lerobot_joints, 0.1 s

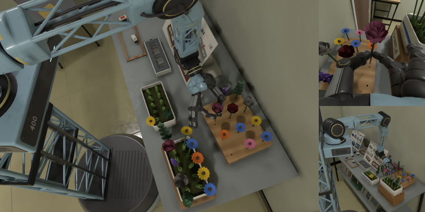R joints -24 87 16 89 89 -78 83, 635 144 157, 39 -79 -47, -89 -46 4, 1, tips 0 -14 175, 30 101 173, 0 10 178, -30 103 172. Torso joints 885. Camera 568 -251 1094, -16 42 -90, 99 4 -16
{"j1.pos": -24.0, "j2.pos": 87.4, "j3.pos": 16.4, "j4.pos": 88.9, "j5.pos": 89.3, "j6.pos": -78.2, "j7.pos": 83.1, "grip.pos": 1, "thumb_x.pos": 0.0, "thumb_y.pos": -13.7, "thumb_z.pos": 175.2, "index_x.pos": 30.3, "index_y.pos": 101.5, "index_z.pos": 172.8, "middle_x.pos": 0.0, "middle_y.pos": 10.5, "middle_z.pos": 177.5, "ring_x.pos": -30.3, "ring_y.pos": 103.2, "ring_z.pos": 172.0, "t1.pos": 885.0}

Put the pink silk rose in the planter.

{"j1.pos": -24.0, "j2.pos": 87.5, "j3.pos": 16.4, "j4.pos": 88.7, "j5.pos": 89.4, "j6.pos": -78.4, "j7.pos": 83.0, "grip.pos": 0, "thumb_x.pos": 0.0, "thumb_y.pos": -9.8, "thumb_z.pos": 173.7, "index_x.pos": 30.3, "index_y.pos": 99.9, "index_z.pos": 173.3, "middle_x.pos": 0.0, "middle_y.pos": 4.9, "middle_z.pos": 175.5, "ring_x.pos": -30.3, "ring_y.pos": 99.7, "ring_z.pos": 173.4, "t1.pos": 885.0}
